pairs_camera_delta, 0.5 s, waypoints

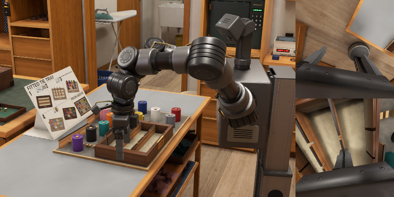R -102 186 1967, -1 94 33, -93 -13 34, 4. L -77 156 1320, 0 94 34, 12 -33 93, 110. Base. Camera 894, 0 -94 -34

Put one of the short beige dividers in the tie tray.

R: position x=+1 y=-9 z=-3 rotation rx=+0.0 ry=+0.0 rz=+0.1 grip=+14 | L: position x=+0 y=+0 z=+0
